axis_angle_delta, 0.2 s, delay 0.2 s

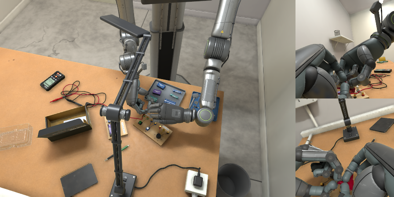R 582 -179 109, 37 64 -67, 79 -60 -13, 0, tips 20 42 128, 22 61 131, 8 54 74, -12 51 66, -26 50 60. L 583 -176 120, -42 -70 -58, -19 69 -70, 0, tips 21 -44 127, 22 -66 130, 7 -52 87, -12 -48 78, -25 -46 70. Camera 1065 -216 960, -54 3 -84, 8 100 -1

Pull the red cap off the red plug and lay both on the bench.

right position: 0.0 0.0 0.0; thumb: 0.2 1.8 -1.0; index: 0.4 -1.7 -1.3; middle: 0.0 0.0 0.0; ring: 0.0 0.0 0.0; little: 0.0 0.0 0.0
left position: 0.1 0.0 0.0; thumb: 0.2 -1.7 -0.9; index: 0.4 1.7 -1.1; middle: 0.0 0.0 -0.7; ring: 0.0 0.0 -0.5; little: 0.1 -0.1 -0.5
